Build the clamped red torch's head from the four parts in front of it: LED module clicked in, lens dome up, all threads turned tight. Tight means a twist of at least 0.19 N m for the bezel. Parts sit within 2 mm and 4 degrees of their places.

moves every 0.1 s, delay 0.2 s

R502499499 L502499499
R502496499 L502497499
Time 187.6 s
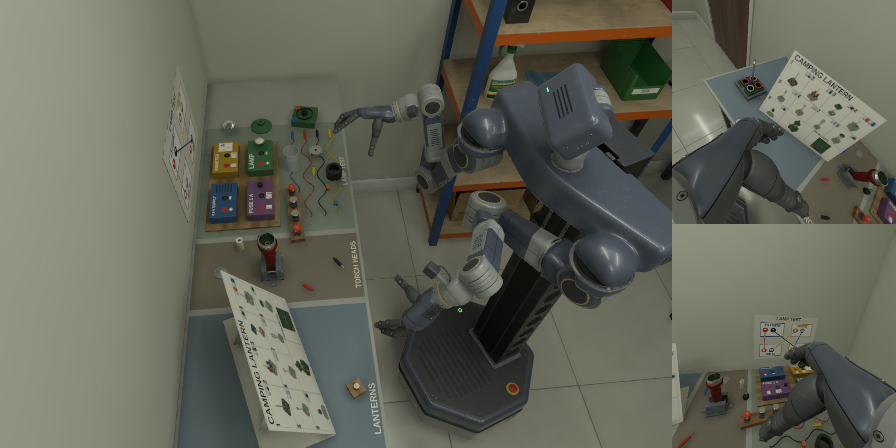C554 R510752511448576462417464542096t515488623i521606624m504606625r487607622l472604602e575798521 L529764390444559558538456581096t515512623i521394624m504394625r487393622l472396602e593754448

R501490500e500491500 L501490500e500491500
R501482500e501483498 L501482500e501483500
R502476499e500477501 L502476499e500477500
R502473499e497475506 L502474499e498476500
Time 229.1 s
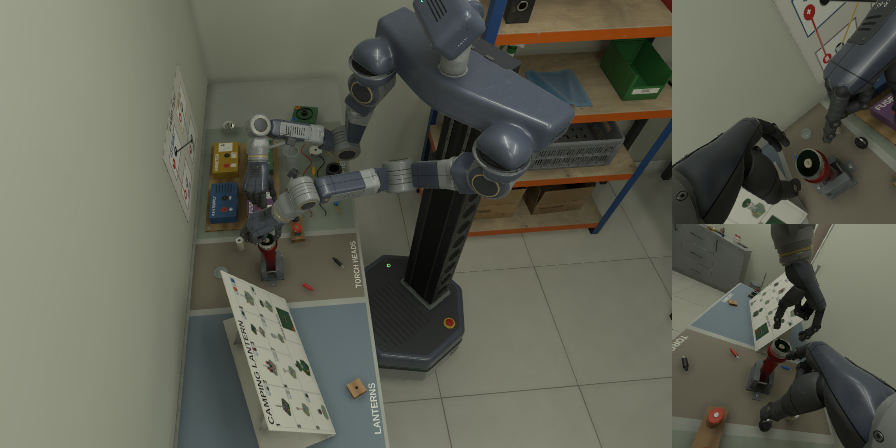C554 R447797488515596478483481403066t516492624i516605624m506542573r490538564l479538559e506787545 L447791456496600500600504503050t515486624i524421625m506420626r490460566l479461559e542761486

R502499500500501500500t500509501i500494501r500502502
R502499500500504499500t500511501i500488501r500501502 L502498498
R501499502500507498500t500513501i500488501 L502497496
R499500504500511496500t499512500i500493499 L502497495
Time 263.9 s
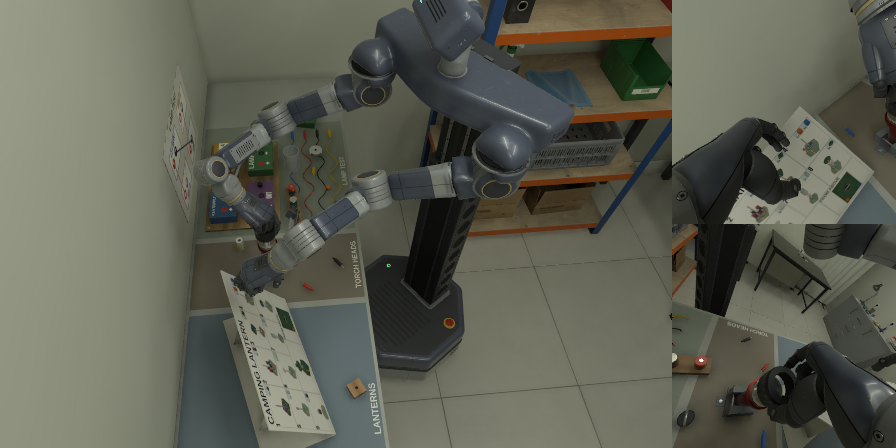C554 R447789460500600500594500465035t515513624i515582625m506545563r490543556l478542550e456751531 L452769405500600500600500503050t515486624i524421625m506420626r490460566l479461559e521745460

R502513500
R501507500
R501502500
hold
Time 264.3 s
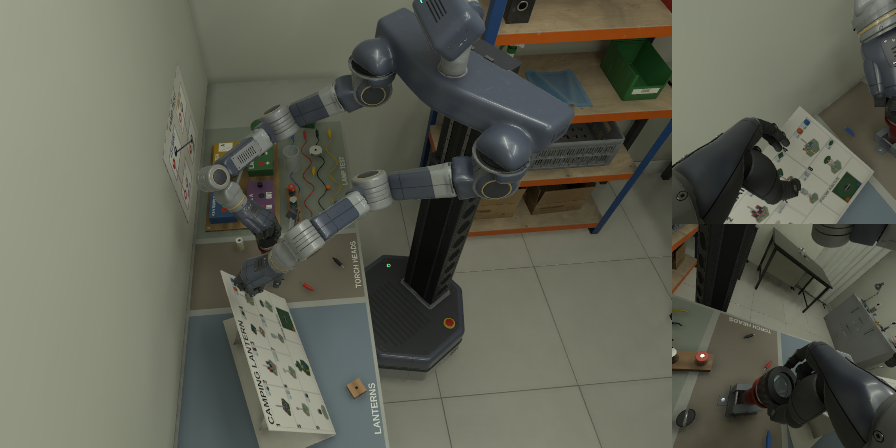C554 R447794460500600500594500465035t514514624i515582625m506545563r490543556l478542550e457753531 L452769405500600500600500503050t515486624i524421625m506420626r490460566l479461559e521745460

hold
R501501500500511500500
R501501501500523500500e508510518
R501502501500535500500
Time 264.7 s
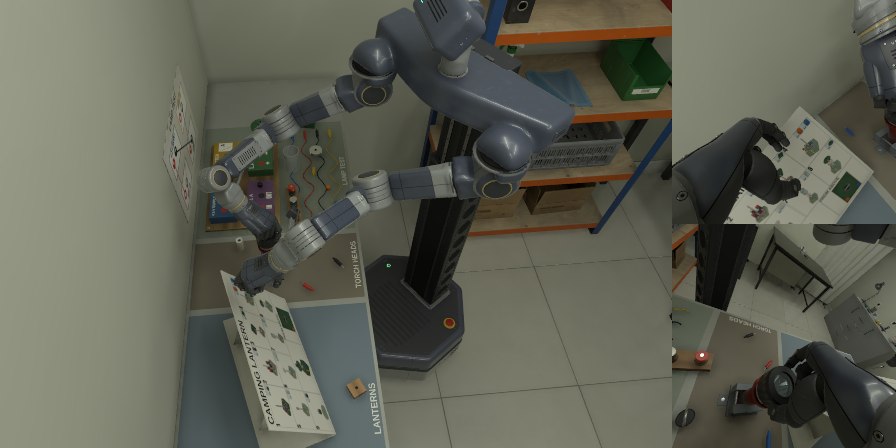C554 R447794460500600500593500463034t514514624i515582625m506545563r490543556l478542550e458754533 L452769405500600500600500503050t515486624i524421625m506420626r490460566l479461559e521745460

R502502501500544500500
R502502501500548500500e527526530
R502502501500549500500
R502502501500549500500
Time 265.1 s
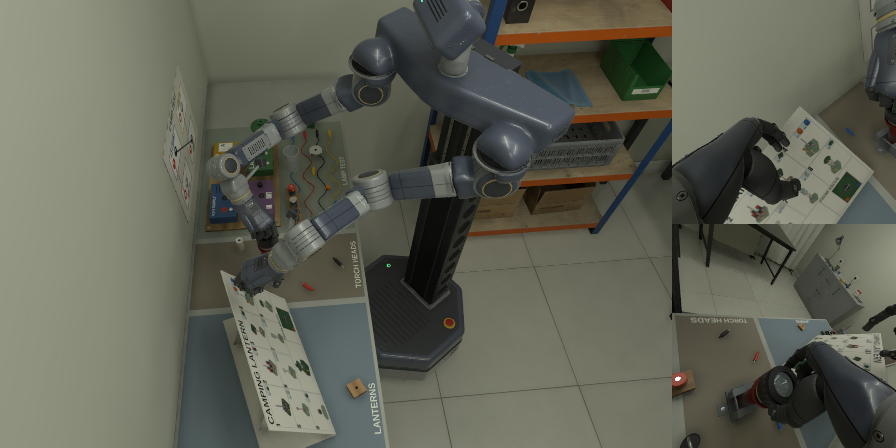C554 R447794461500600500559500419034t513514624i515582625m506545563r490543556l478542550e467763545 L452769405500600500600500503050t515486624i524421625m506420626r490460566l479461559e521745460

R502502501500549500500t504517498
R502502500500549500500
R502501500500549500500
R503501500500549500500e521518487
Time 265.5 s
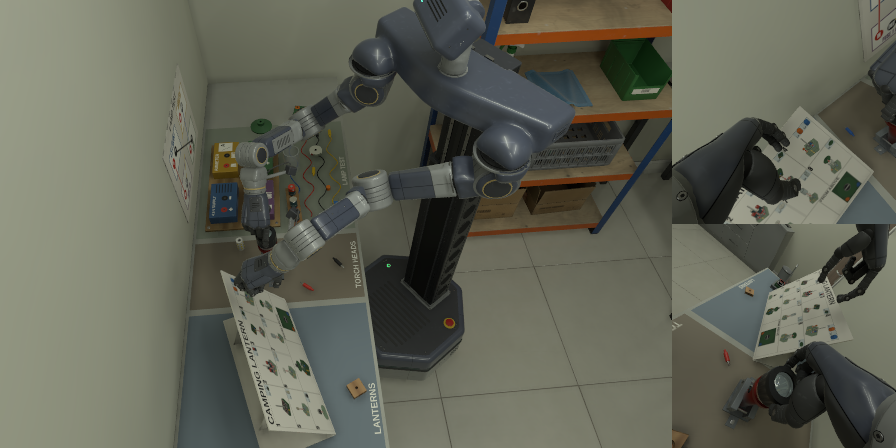C554 R447794461500600500489500401034t513514624i515582625m506545563r490543556l478542550e481774550 L453769405500600500600500503050t515486624i524421625m506420626r490460566l479461559e521745460

R503502500500549500500
R503502499500548500500
R503502499501549500500
R503502499501549500500e489498467
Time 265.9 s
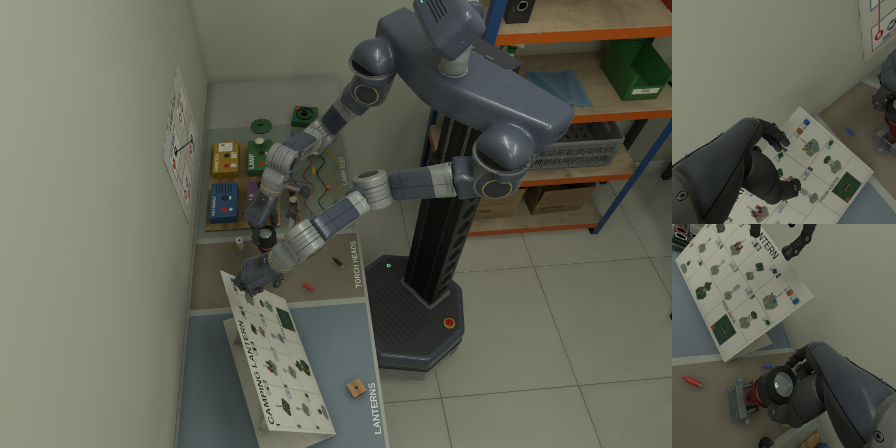C554 R448794461500600500419500441034t514514624i515582625m506545563r490543556l478542550e488781542 L452769405500600500600500503050t515486624i524421625m506420626r490460566l479461559e521745460

R503502499500547500500
R502501499500539500500
R502501499501529500500
R503501499501516500500
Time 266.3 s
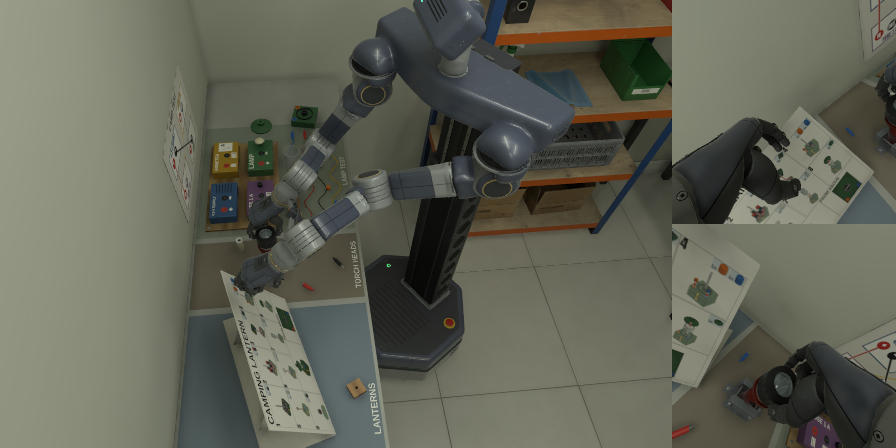C554 R448794460500600499400500498034t514514624i515582625m506545563r490543556l478542550e484780528 L452769405500600500600500503050t515486624i524421625m506420626r490460566l479461559e521745460

R502501499500506500500
R502501500
hold
Rt502513499i501486499
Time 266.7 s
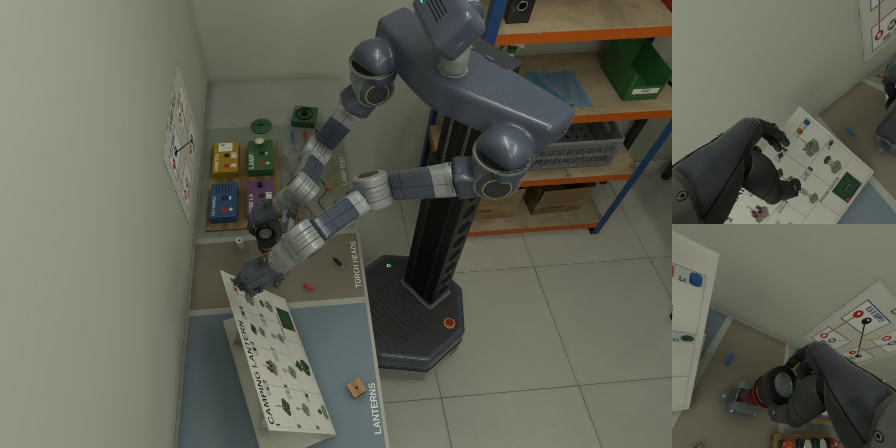C554 R448794460500600500402500519034t514514624i515582625m506545563r490543556l478542550e483779525 L452769405500600500600500503050t515486624i524421625m506420626r490460566l479461559e521745460

R502501499500499500500t500504500i500495500
R502501499500497500500t500499500i500501500
R502501500500496500500t500498500i500502500
R501501500500495500500t500497500i501503500
R501500500500486500500t500496500i500503500e500501513
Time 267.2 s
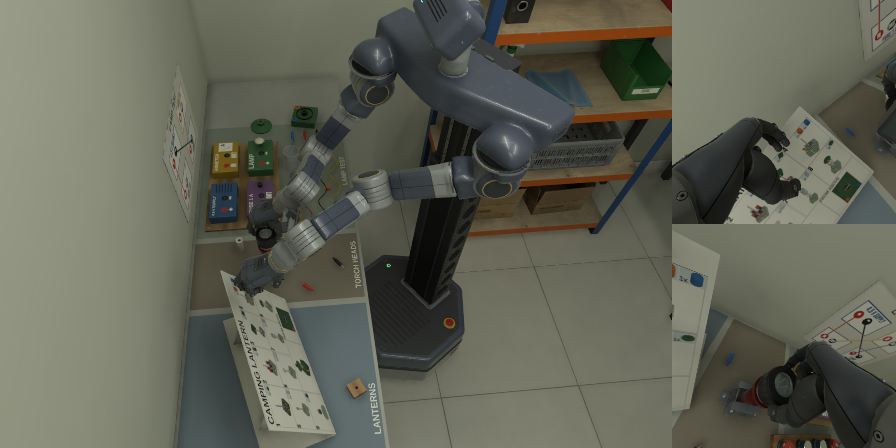C554 R448795460500600500401500516037t514513624i514584625m506545563r490543556l478542550e483779525 L452769405500600500600500503050t515486624i524421625m506420626r490460566l479461559e521745460

R501499500500475500500t500496500i500502500m500500501r500500501l500500501
R501499501500463500500t501497500i500499500m500499505r500499504l500499504
R502500501500453500500i500499500m500499506r500497505l501497504e513504535
R502499501499448500500m500500506r500498506l500499504
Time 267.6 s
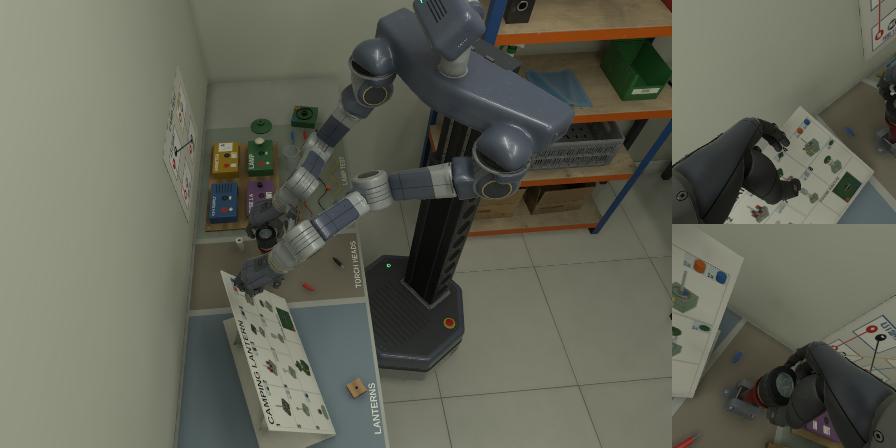C554 R448795460501600501401501487042t514509624i515587625m506545563r490543556l478542551e486781534 L452769405500600500600500503050t515486624i524421625m506420626r490460566l479461559e521745460

R501499501499447500500m500500506r500500504
R500499500499447500500m500499505r500500504l500500502e487486527
R500499500499447500500m500499504r500500502l501500502
R500499500499448499500r500500502
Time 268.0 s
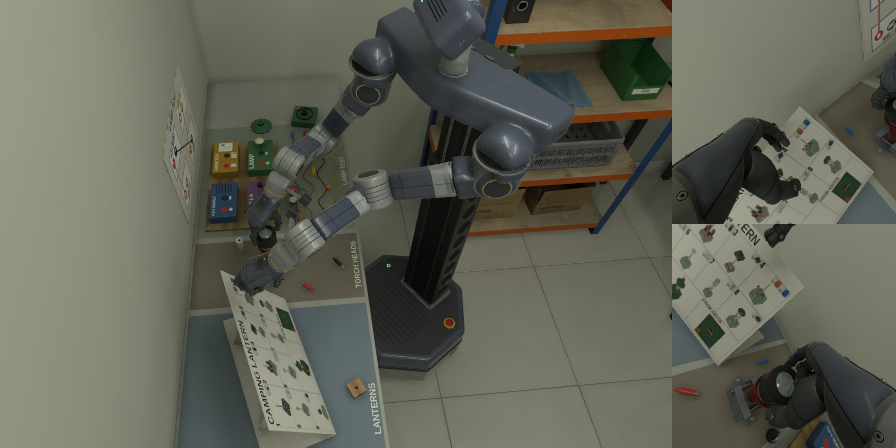C554 R448795460500600501448501415042t515508624i515586625m506544572r490541563l478540556e485778548 L452769405500600500600500503050t515486624i524421625m506420626r490460566l479461559e521745460

R500499500500448499500r500500502l500500502
R501498500500447500500
R501498500499447500500
R501498499499447499500l501500501
